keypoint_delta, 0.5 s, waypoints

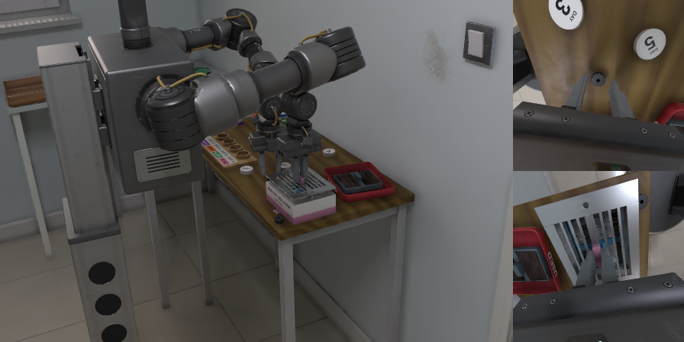R 80 720 1459, 0 100 0, -91 0 -42, 11. L 3 775 1626, 0 100 0, 98 0 21, 36. Base. Camera 1592, -2 43 90, 100 5 0

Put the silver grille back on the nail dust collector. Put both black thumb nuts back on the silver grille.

R499511500497499499505499503 L500500500 B500500500
